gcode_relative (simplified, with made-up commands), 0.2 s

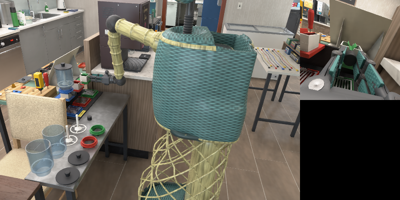R 728 -641 171, 100 -10 -2, -10 -100 -1, 28. Base. Camera 126 1157 952, 6 -88 -46, -99 -10 4

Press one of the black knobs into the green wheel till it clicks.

G91 G1 X6.3 Y-0.2 Z-0.1 A0.0 B0.0 C0.0 S0.1
